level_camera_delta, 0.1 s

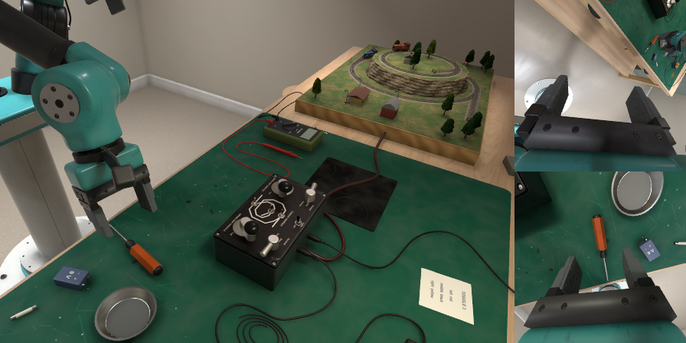R -189 382 391, 23 95 -20, -66 0 -75, 66. L -351 178 890, 39 82 -42, -13 -40 -91, 94. Camera 465, 3 60 80, 100 -4 0

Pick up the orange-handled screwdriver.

R499506500501501501500 L500500500
